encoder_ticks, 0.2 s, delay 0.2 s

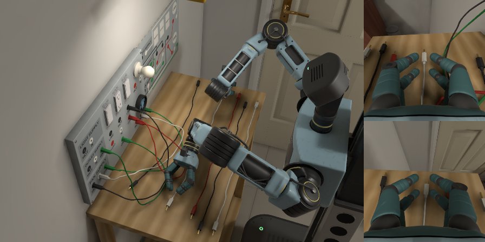R joints 126 34 -134 113 -95 110 61, 437 -329 55, 4 -82 -56, -100 -5 0, 20, tips 19 -18 131, 19 18 131, -19 18 131, -19 -18 132. L joints 122 4 -136 97 -82 107 67, 456 221 36, 8 89 -45, 100 -10 -1, 20, tips 19 18 131, 19 -18 131, -19 -18 131, -19 18 131. Torso joints 566. Base. Camera 174 963 1169, 23 -66 -71, -94 -33 0
3485,2437,526,3338,962,3300,2748,20,19,-18,131,19,18,131,-19,18,131,-19,-18,132,3433,2097,500,3155,1118,3271,2806,20,19,18,131,19,-18,131,-19,-18,131,-19,18,131,566,0,0,2048

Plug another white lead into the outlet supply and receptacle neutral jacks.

3482,2433,529,3335,965,3301,2749,19,19,-18,131,19,18,131,-19,18,131,-19,-18,131,3430,2098,497,3153,1113,3268,2804,20,19,18,131,19,-17,131,-19,-18,131,-19,18,131,566,0,0,2048
